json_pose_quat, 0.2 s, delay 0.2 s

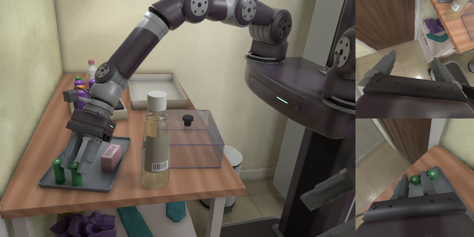R 657 86 56, 42 55 -72, 79 -61 0, 34. L 294 402 131, 63 -27 -73, -50 -86 -11, 94. Camera 591 657 440, -25 -87 -43, -97 25 5
{"right": {"position": [0.657, 0.086, 0.056], "rotation": [0.165, -0.834, -0.408, -0.332], "gripper": 0.034}, "left": {"position": [0.294, 0.402, 0.131], "rotation": [0.047, 0.893, -0.258, 0.366], "gripper": 0.094}}

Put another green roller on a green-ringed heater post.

{"right": {"position": [0.658, 0.086, 0.056], "rotation": [0.161, -0.833, -0.410, -0.334], "gripper": 0.015}, "left": {"rotation": [0.046, 0.892, -0.259, 0.367]}}
